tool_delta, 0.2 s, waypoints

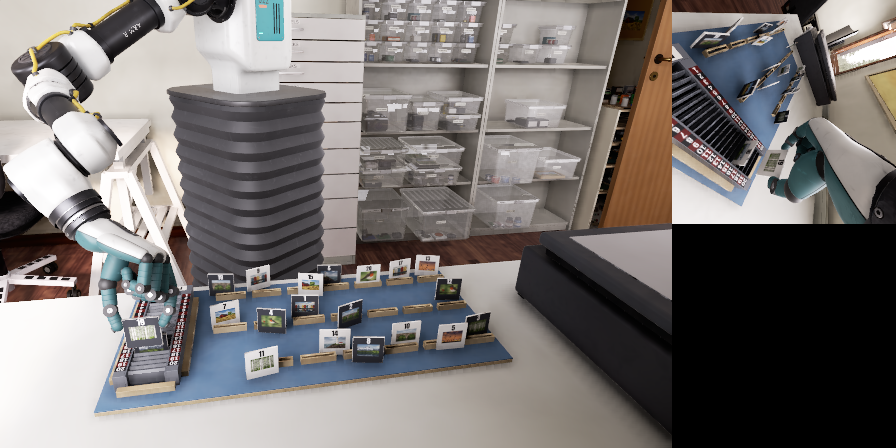R -251 356 495, 9 88 -46, 98 0 20, 27, tips 16 17 124, 15 75 125, 6 44 68, -10 42 61, -22 41 55. Base. Camera 460, 1 39 92, 100 -2 0

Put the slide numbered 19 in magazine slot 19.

R510501518500500500485t500504500i500497499m500500501r500500500l500500500 B500500500
